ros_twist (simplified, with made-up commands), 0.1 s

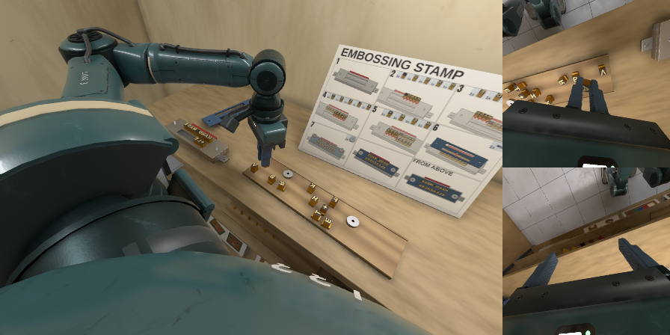R 260 -404 257, 0 0 -100, 0 100 0, 110. L 345 320 82, 0 -1 -100, 38 92 -1, 13. Base. Head 49 47. Camera 81 61 442, 45 52 -73, 76 -65 0

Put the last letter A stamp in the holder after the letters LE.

right_twist: {linear: {x: 0.000, y: 0.000, z: 0.000}, angular: {x: 0.00, y: 0.00, z: 0.00}}
right_gripper: {position: 0.110}
left_twist: {linear: {x: -0.069, y: 0.270, z: -0.005}, angular: {x: 0.01, y: 0.03, z: -1.06}}
left_gripper: {position: 0.000}
cmd_vel: {linear: {x: 0.000, y: 0.000}, angular: {z: 0.00}}
head: {pan: 0.00, tilt: 0.00}
